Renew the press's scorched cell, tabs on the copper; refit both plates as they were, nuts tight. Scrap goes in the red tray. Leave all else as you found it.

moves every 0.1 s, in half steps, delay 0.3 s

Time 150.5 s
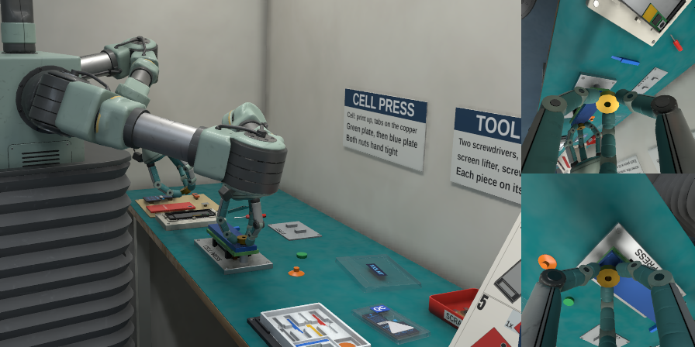C512 R493607575500600500447500585024t500480646i517510646m482509646e497553505 L457592623553585499514492599024t500519646i518490645m483491646e418518689

R497498500499364498500t500497500i504502500m497502500
R497498500499356498500
R497496500500354500500t500498500m499502500
R498496501500352500500i502501500
R498496501500352500500
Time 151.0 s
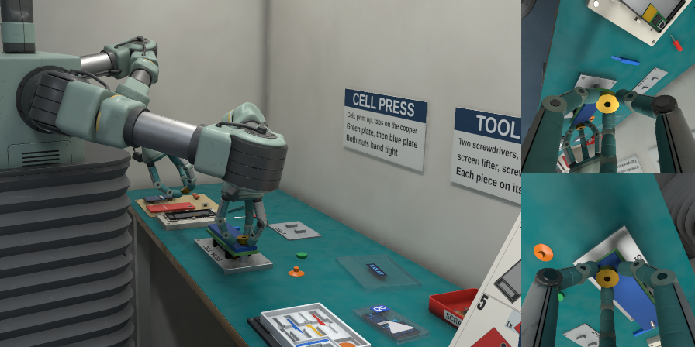C512 R493607575500600500420500561032t500476646i520512646m478511647e498550505 L457592623553585499514492599024t500519646i518490645m483491646e418518689

R497496500500352500500t500499500i501500500
R497496500500352500500
R497496500500352500500
R497498500502350499500
R497498500502350499500e504466507
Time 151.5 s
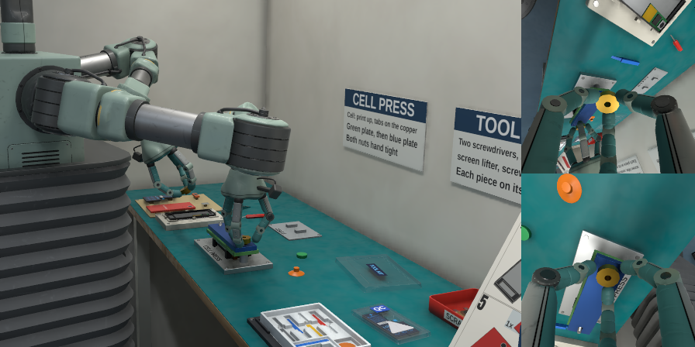C512 R493607575500600500407500464036t500474646i523514646m477513647e499544505 L457592623553585499514492599024t500519646i518490645m483491646e418518689

R497498500500350500500
R497496500499352498500
R498496501499352498500
R498496501500352500500
R498496501500352500500
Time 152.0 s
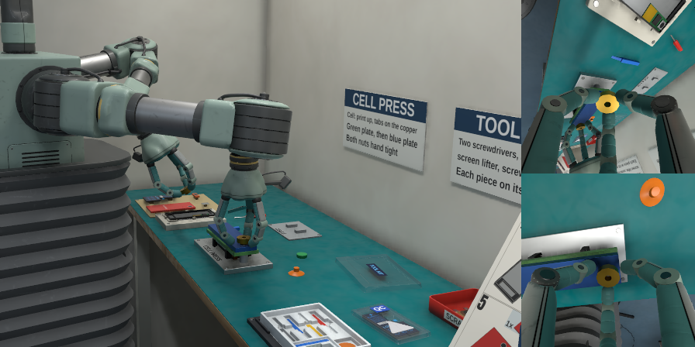C512 R493607575500600500484500401037t500473646i523513646m477513647e500538506 L457592623553585499514492599024t500519646i518490645m483491646e418518689

R497496500500352500500
R497498500500352500500
R496496501500350500500t500508500i493496500m507496500
R497496503500350500500t500501500i498499500m502499500
R498496501500376500500t500504499i494496498m507496498
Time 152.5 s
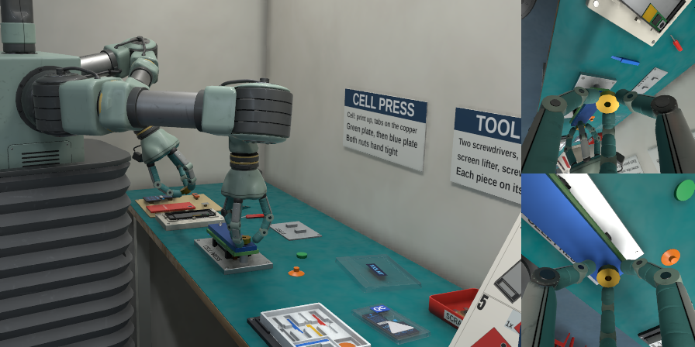C512 R493607575500600500576500435037t500473646i523513646m477513647e500532507 L457592623553585499514492599024t500519646i518490645m483491646e418518689

R497498500500420500500t500504500i496497500m501500500
Rt500504500
Rt500499500i501500500
R497498500t500502498i496498497m507497497
Rt500506497i491495495m512494495
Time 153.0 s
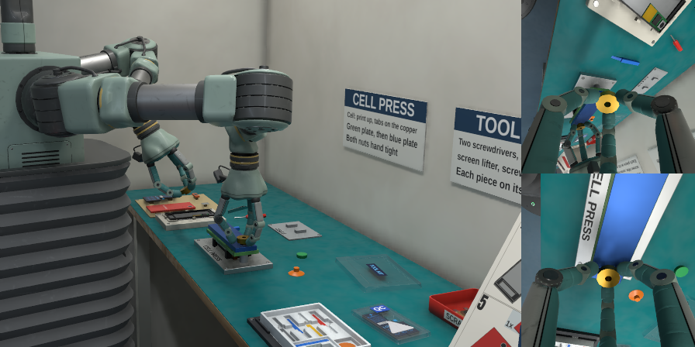C512 R493607575500600500598500521027t500478646i518511646m481510646e500527508 L457592623553585499514492599024t500519646i518490645m483491646e418518689

R497498500499508498500t500507497
R497496500500546500500t500505499i493496497m508496497
R496496501500590500500e501510502
R497496500500626500500
R497496500500642500500t500504498i492497497
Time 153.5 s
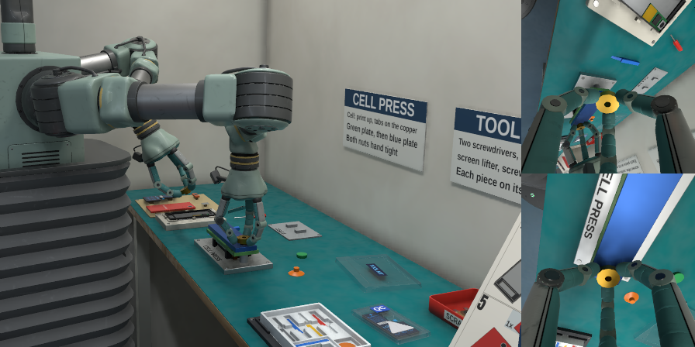C512 R493607575500600500597500526024t500479646i517510646m483509646e500527508 L457592623553585499514492599024t500519646i518490645m483491646e418518689

R497498500500648500500
R497498500500650500500
R497498500500652500500t500505498i491497496m507494496
R497498500500652500500i490497496 Li490506495m510504496
R497498500500652500500t500507497i488496495m509493495
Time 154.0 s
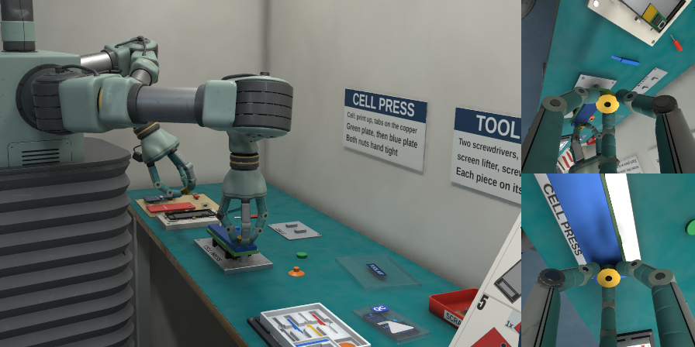C512 R493607575500600500587500450024t500480646i518509646m483510646e500531507 L457592623553585499514492599024t500519646i518490645m483491646e418518689

R497496500500650500500
R497496500500650500500i488496495
R496496501500650500500
R496496501500650500500
R496496501500650500500
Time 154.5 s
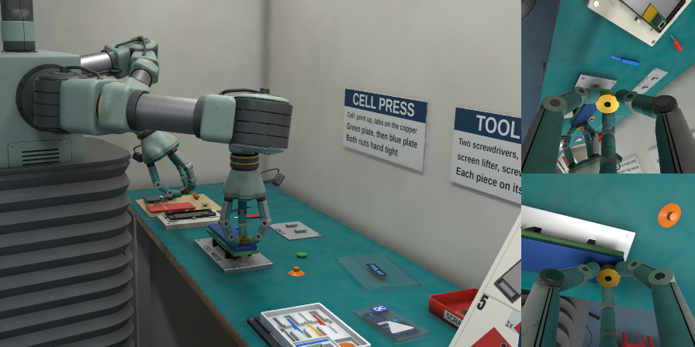C512 R493607575500600500500500400024t500480646i518509646m483510646e500537506 L457592623553585499514492599024t500519646i518490645m483491646e418518689

R496498501500650500500
R496498501500652500500e498526501
R496496501500652500500
R496496501500650500500
R496496501500650500500
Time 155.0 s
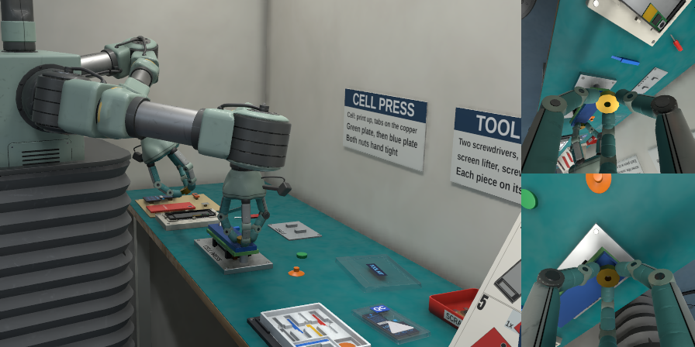C512 R493607575500600501414500449024t500479646i517509646m483509646e499543505 L457592623553585499514492599024t500519646i518490645m483491646e418518689

R497498500500650500500
R497498500500650500500
R497498500500642500500t500506497i491498496m507495496
R496496501500600500500t500502499i497499499m503498499
R497496500500542500500t500499500i501500500m499500500
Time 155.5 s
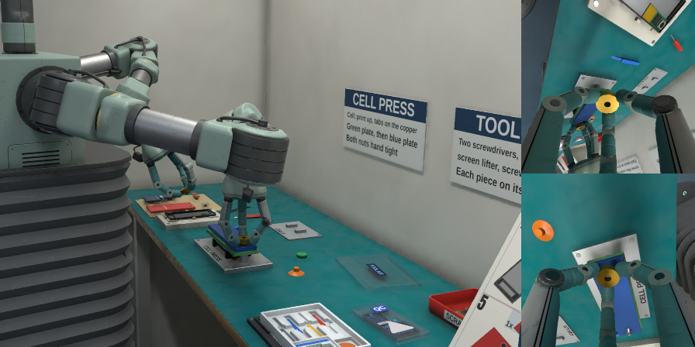C512 R493607575501600500413500549024t500479646i517509646m483509646e498549505 L457592623553585499514492599024t500519646i518490645m483491646e418518689

R497496500500468500500t500498500i502501500m499501500
R497496500500410500500t500497500i503502500m498502500
R497496500500374500500t500497500m498501500
R496498501500358500500t500499500i502501500m499501500
R498498501500354500500
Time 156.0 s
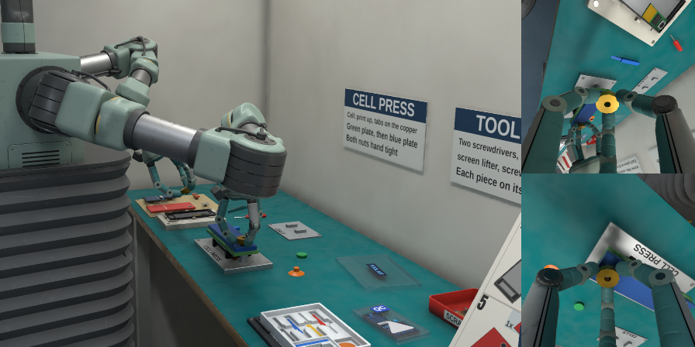C512 R493607575500600500452500588027t500478646i518510646m481510646e497553505 L457592623553585499514492599024t500519646i518490645m483491646e418518689

R498498501499352498500t500499501i502501501m498502500
R498496501499352498500i502502501
R497496500500352500500
R497496500500352500500t500499500
R497496500500352500500i501501500
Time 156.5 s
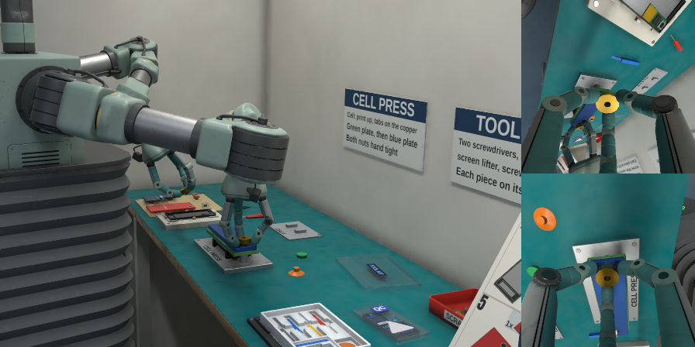C512 R493607575500600500401500514032t500475646i521511646m479511647e498547505 L457592623553585499514492599024t500519646i518490645m483491646e418518689

R497496500500350500500
R497496500500350500500
R498498501500350500500e505464506
R498498501499352498500
R498498501499352498500
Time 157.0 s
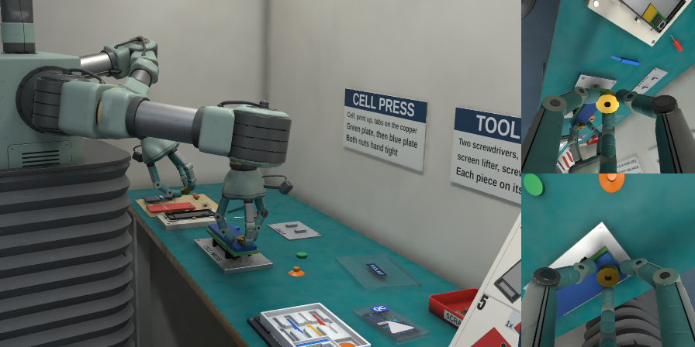C512 R493607575500600500437500422036t500474647i523513647m477513647e499541506 L457592623553585499514492599024t500519646i518490645m483491646e418518689

R497496500500352500500
R497496500500350500500
R497496500500350500500t500504500i496498500m504498500
R497496500500350500500t500509500i493496500m507496500
R496496501500358500500t500504499i495497498m505498498
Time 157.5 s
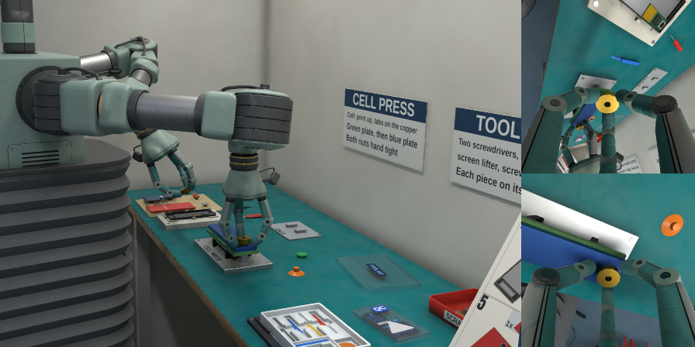C512 R493607575500600500535500406037t500474647i523513647m477513647e500534507 L457592623553585499514492599024t500519646i518490645m483491646e418518689

R496498501500398500500t500502500i497499500m502499500
R497498500500442500500t500502499i498499499m501500499
Rt500506499i494496498m507497498
Rt500508497i491494496m510495496
hold
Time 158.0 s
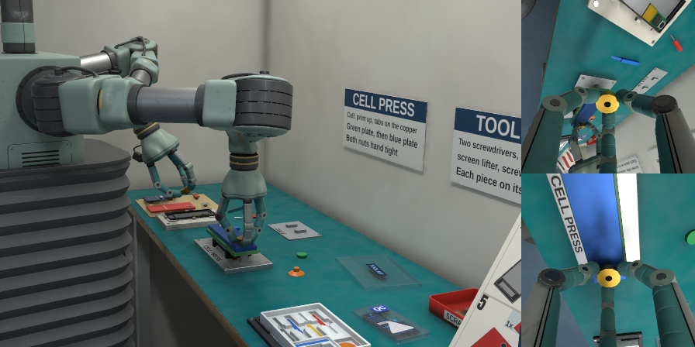C512 R493607575500600500597500477027t500479646i518511646m481510646e500529508 L457592623553585499514492599024t500519646i518490645m483491646e418518689

hold
R498496501500546500500t500508496i489492494m512495495
R498496501500590500500t500509496i488492494 Lt501494497m510505495
R498496501500628500500
R498496501500640500500m511494495
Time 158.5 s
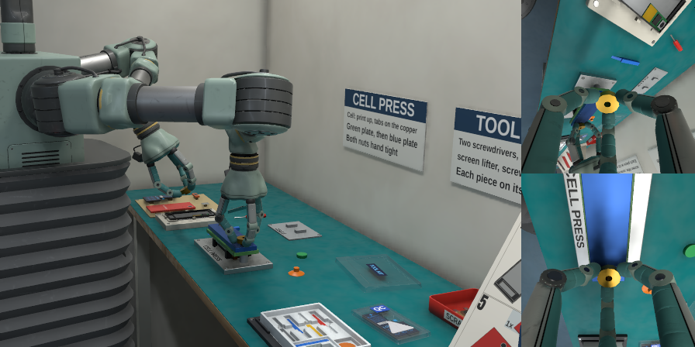C512 R493607575500600500599500486024t500481646i517511646m482509646e500529508 L457592623553585499514492599024t500519646i518490645m483491646e418518689

R498496501499646498500
R497498500500646500500t500510496i486493493m512493494
R497498500500648500500t500509496i487494494m511494495e499522496
R497498500502648499500
R497496500500648500500
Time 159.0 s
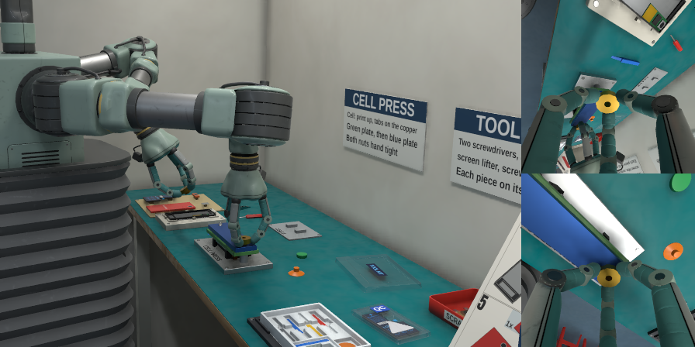C512 R493607575500600500553500415023t500481646i518510646m483509646e500533507 L457592623553585499514492599024t500520645i518491645m483491645e418518689

R497498500500648500500
R497496500500648500500
R497498500500648500500
R496498498500648500500
R496498498500648500500
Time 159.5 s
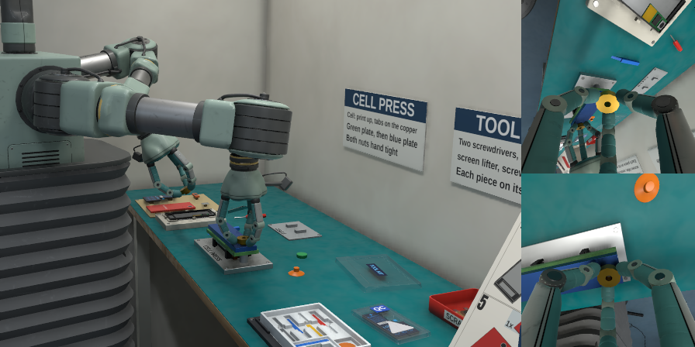C512 R493607575500600501455501411023t500481646i518510646m483509646e500538506 L457592623553585499514492599024t500520645i518491645m483491645e418518689

R496498498500648500500t500510495i485495493m511493494
R496498498500648500500t500512495i483495492m512491493
R496496498500648500500t500513494i480497491m512487492
R496496501500648500500t500513494i479500492m512483491
R496496501500648500500i479502492m511481491
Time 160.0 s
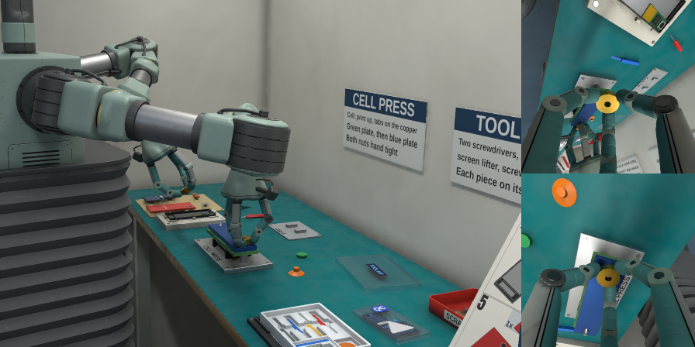C512 R493607575501600500400501492023t500481646i519506646m485513646e499545505 L457592623553585499514492599024t500520645i518491645m483491645e418518689

R496496501500648500500i479504492m510480491
R496496501500648500500i478507492m509478491
R497496503501642502500t501513494i477508492m508475490
R498496504502604499500e497520505
R504498502502562499500t501514494i484504494
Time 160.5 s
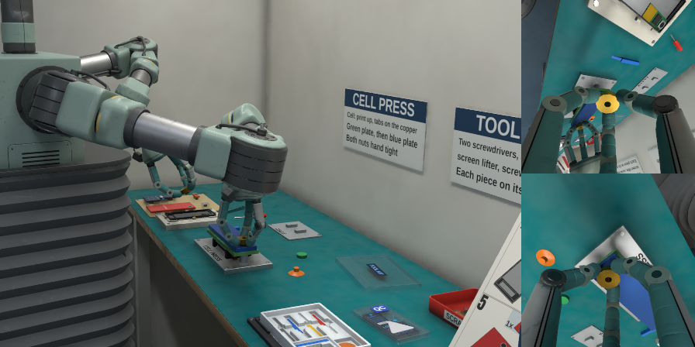C512 R493607575501600500440500580023t500481646i518502645m487516646e497552505 L457592623553585499514492599024t500520645i518491645m483491645e418518689

hold
hold
hold
hold
Rt501507497i493500497m505488496 L506500495500498506500
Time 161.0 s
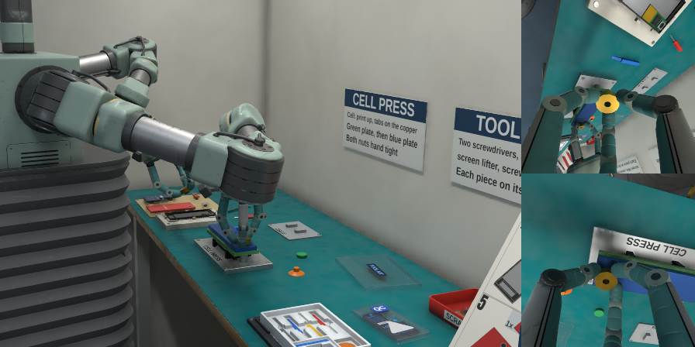C512 R492607575500600500491500600021t500481646i514505644m491519645e497556505 L456592623553585499514492599024t500520645i518491645m483491645e418518689

R506494500t500501500i499500500m500500501 L517502489498496513500
R506480500t500498500i501501500m498501500 L533504480495490522500
R503460500500502497500t500499500i499501500m498499500 L545508472495486531500
R502430496502500487500t500499500i499502500m497499500 L552510466493484538500
R504406486505500475500t500498500i499502499m497500500 L557510462494482542500
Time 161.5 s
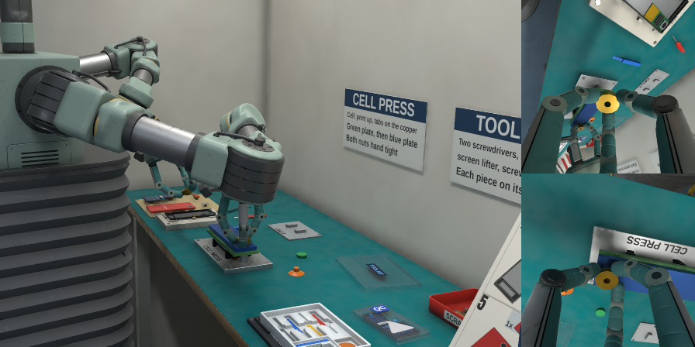C512 R492607575500600500492500600023t500480646i517504645m492521645e497556505 L458592622550587499513493599024t500520645i518491645m483491645e419519688

R514400464507498465500t500489500i510508500m487502501 L558510461494482542500e549512437
R524408442509500461500t500480500i518513501m478503501 L557510459494480542500e551510428
R536434422509500461500t500481500i518513501m478503501 L556510460497482539500
R541460415509500464500i513509501m484501501 L551508464497482537500
R536480425507500471500 L542506472499486530500t501495498i491504496m507504496
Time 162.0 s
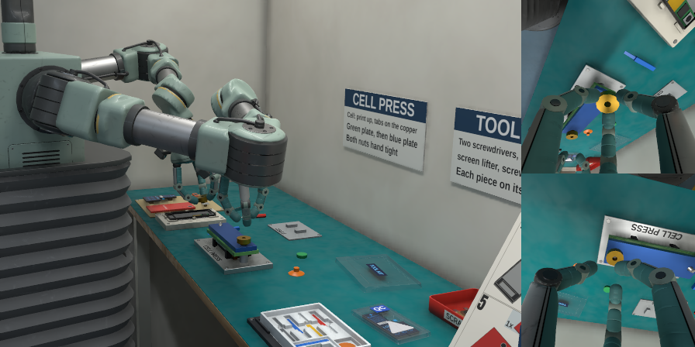C512 R495593572513599503492498600035t500473646i521509645m483521645e498548504 L469595615525597500502499600024t500520645i518491645m483491645e427521679

R527492443505500478500i503503500 L531504481498484523500t501496499i493502497m505503497
R515494469i501502500m498500500 L518502490498462513500t501496499
R507496486 L506500498498434504500t501496499i493503497
L500498500498412501500t501496498
R497498500499500498500 L497498500500408500500
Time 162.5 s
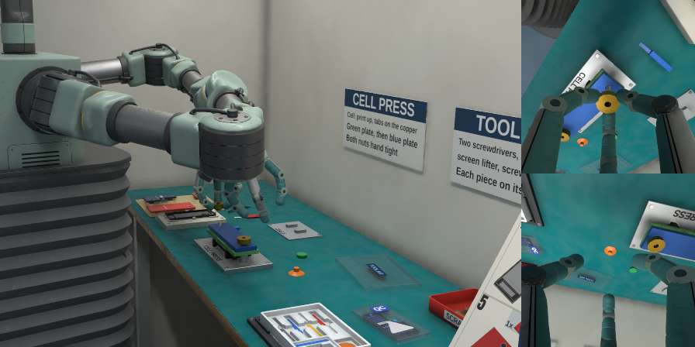C512 R503586557534594508492494599069t500457646i537521646m464522647e489542485 L478598609502600500490500600024t500520646i517490645m482491645e435523665

L497496500500430500500t501495498i493505497m508503497
Lt501494498i492505496m509504496
Lt501495498i493505496m508503497
Lt501496499i494504497m506502498
hold
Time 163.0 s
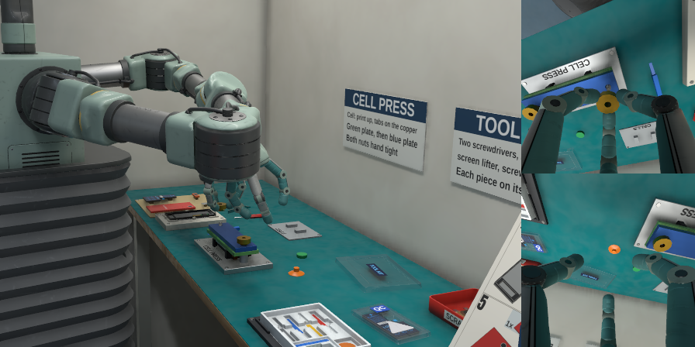C512 R503586556536593508492495599070t500457646i537521646m463522647e488541483 L478598609500600500441500581024t500520646i518490645m482491645e436526664

hold
L498512501
L500528503
L500536503
L500534503
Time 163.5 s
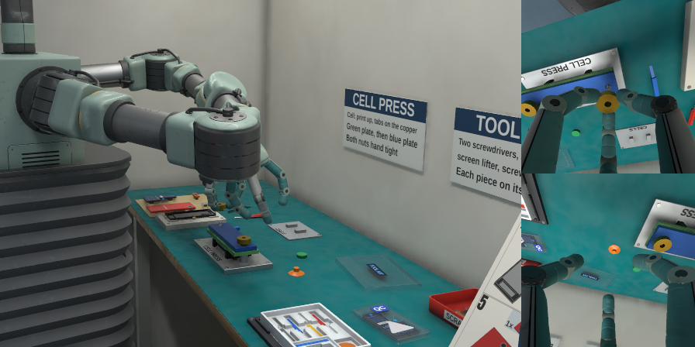C512 R503586556536593508492495600070t500457646i537521646m463522647e488541483 L478598609500600500438500579025t500520646i518490645m482491645e436526664

L498528501
L498522501498506501500
R497496500 L497514500500544500500
L497506500500586500500
L499502498499620498500t501495497i493503497
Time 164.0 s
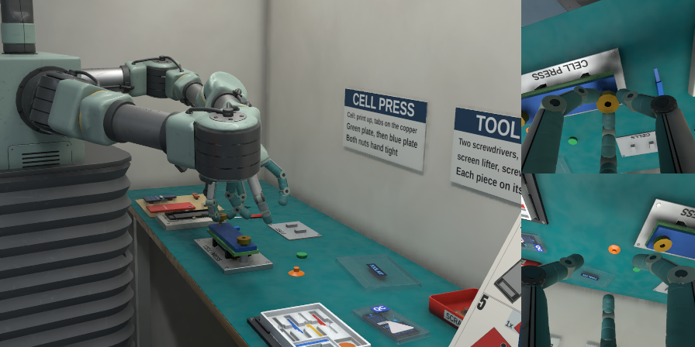C512 R503586556536593508492495600070t500457646i537521646m463522647e488541483 L479605609500600500439500579025t500520646i518490645m482491645e437530664

L499502498500636500500t501494497i492504497m508503497
L499500498500642500500t501493497i491505496m509503496
L497500500500646500500t501492497i491506496m510503496
L496500498500646500500t501492497
L496500498500646500500t501493497
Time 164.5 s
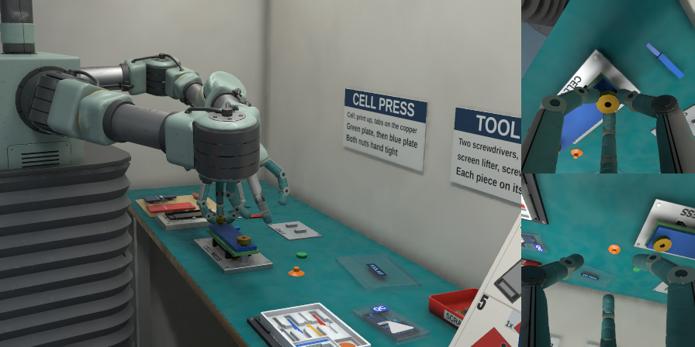C512 R503586556536593508492495599070t500457646i537521646m463522647e488541483 L479606609500600500498500600024t500520645i518490645m483492645e437529663

L496500498500646500500t501493497
L496500498500646500500
L494500500499644498500
L494500500499644498500
L494500500500644500500
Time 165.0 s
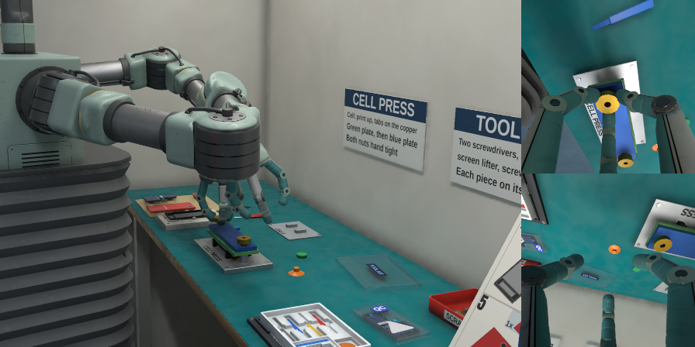C512 R503586556536593508492495600070t500457646i537521646m463522647e488541483 L479606609500600500583500555024t500520645i518490645m483491645e437524661

L494500500500646500500
L494500500500646500500
L496500501500646500500
L496500501500646500500
L496500501500646500500
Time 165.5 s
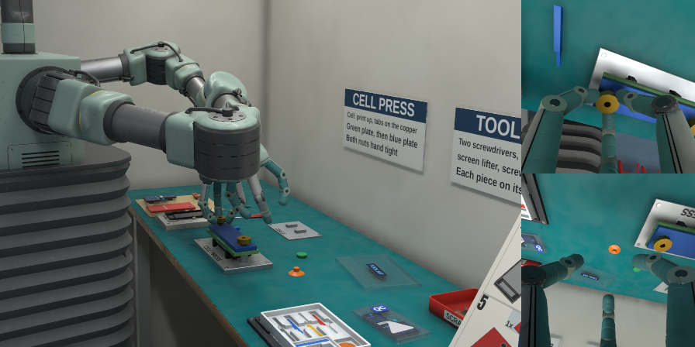C512 R503586556536593508492495600070t500457646i537521646m463522647e488541483 L478606609500600500592500460024t500520645i518490645m483491645e437521660

L496500501500644500500
L496500501500644500500
L497500503500644500500
L497500503500646500500
L497500503500646500500
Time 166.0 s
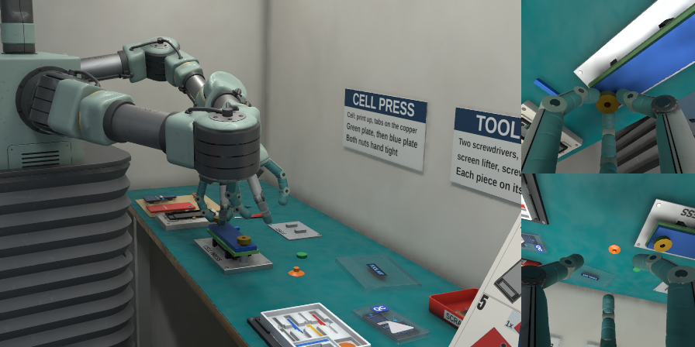C512 R503586556536593508492495600070t500457646i537521646m463522647e488541483 L478606609500600500516500401024t500520645i518490645m483491645e437518659

L497500503500646500500
L498500501500646500500
L498500501500646500500
L498500501500644500500
L498500501500638500500
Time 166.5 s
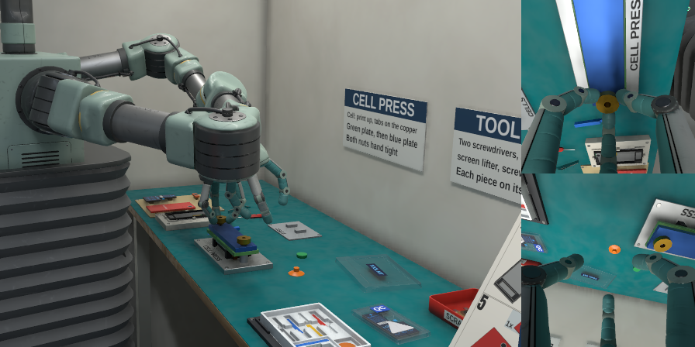C512 R503586556536593508492495600070t500457646i537521646m463522647e488541483 L478606609500600500426500433024t500520645i518490645m483491645e437516658

L498500501500600500500t501493497i490507495
L498500501500558500500
hold
hold
hold
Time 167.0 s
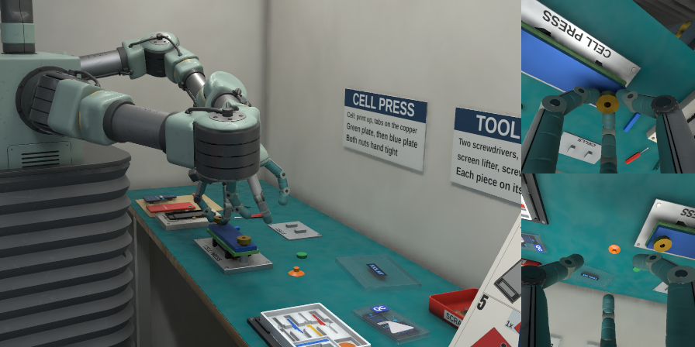C512 R503586556536593508492495599070t500457646i537521646m463522647e488541483 L479606609500600500401500514024t500520645i518490645m483491645e437515658

hold
L497500500500494500500t500496499i495503498m505501499
L497500500500482500500t500499500i499500500m501500500
L497500500500444500500t500502500i501499500m499499500
L497500500500404500500t500503500i502499500m498499500
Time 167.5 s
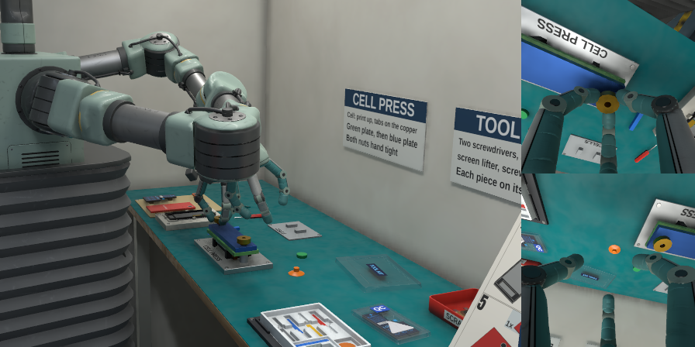C512 R503586556536593508492495600070t500457646i537521646m463522647e488541483 L479606609500600500402500521024t500520645i518490645m483491645e437515658

L497498500500372500500i502499500m498499500
L497496500500358500500
L496496501500352500500i501499500
L496496501500352500500t500501500m499499500
L496498501500350500500
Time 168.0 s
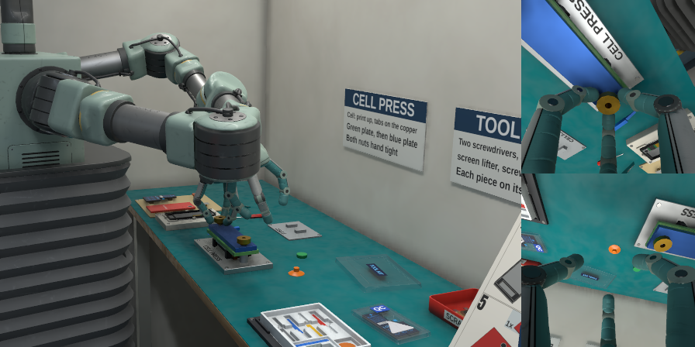C512 R504586556536593508492495600070t500457646i537521646m463522647e488541483 L479606609500600500405500469029t500523646i520489645m481490646e438516658

L497498500500350500500t500502500i501499500m498499500
L497498500500350500500i501499501m498498501
L497496500500352500500t500502501i502499501
L496496501502352499500i501499501
L496496501502352499500m499499500
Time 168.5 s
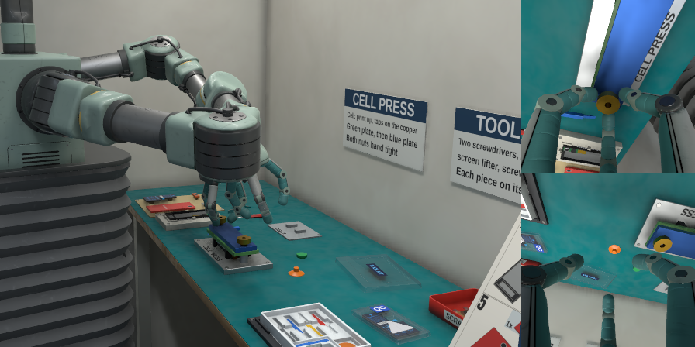C512 R503586556536593508492495600070t500457646i537521646m463522647e488541483 L478606609500600500478500402033t500525646i521488645m479489646e437517659

L497498500500350500500
L497498500500350500500
L498498501500350500500
L498498501500350500500
L498496501499350498500
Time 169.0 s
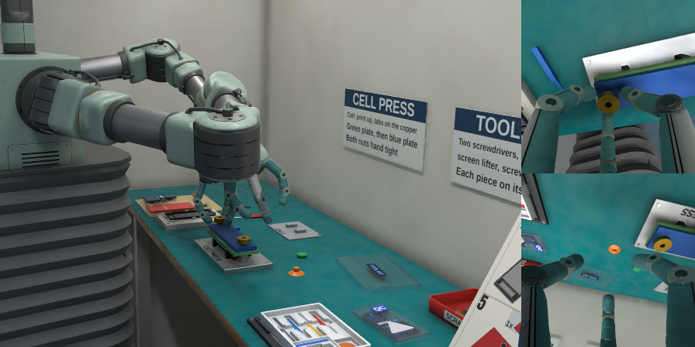C512 R503586556536593508492495600070t500457646i537521646m463522647e488541483 L478606609500600500573500431036t500526647i522487647m477487646e437519660

L497496500500352500500
L496496501500352500500
L496498501500352500500
L497498500500350500500
L497498500500350500500
